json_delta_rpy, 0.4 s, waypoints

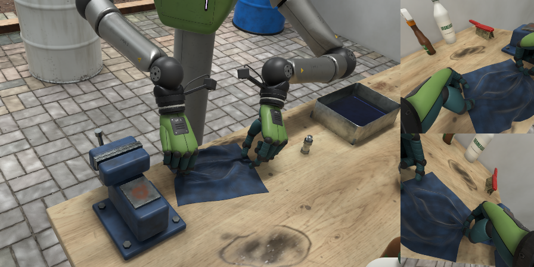R 640 184 930, 3 -4 -100, 75 67 -1, 0, tips 15 39 123, 16 55 124, 6 45 63, -10 43 56, -22 42 51. L 536 323 929, 25 -32 -91, -80 -60 -1, 17, tips 15 -25 124, 15 -69 125, 6 -43 74, -10 -41 66, -22 -39 59. Camera 1224 361 1518, -77 -19 -62, -30 95 9

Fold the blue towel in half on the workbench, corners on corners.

{"right": {"thumb": {"thumb_x": 0.8, "thumb_y": 11.9, "thumb_z": -4.6}, "index": {"index_x": 1.9, "index_y": -11.5, "index_z": -4.7}, "middle": {"middle_x": -0.1, "middle_y": -0.1, "middle_z": 0.7}, "ring": {"ring_x": -0.1, "ring_y": 0.2, "ring_z": -0.2}, "little": {"little_x": 0.3, "little_y": 0.0, "little_z": 0.0}}, "left": {"position": {"x": 1.5, "y": 0.7, "z": -8.9}, "rotation": {"roll": 0.0, "pitch": 0.0, "yaw": -0.3}, "thumb": {"thumb_x": 0.1, "thumb_y": 0.0, "thumb_z": 0.0}, "index": {"index_x": -0.1, "index_y": 0.1, "index_z": 0.0}, "middle": {"middle_x": 0.0, "middle_y": 0.0, "middle_z": 0.1}, "ring": {"ring_x": 0.0, "ring_y": 0.0, "ring_z": 0.2}, "little": {"little_x": 0.5, "little_y": -0.1, "little_z": -0.5}}}
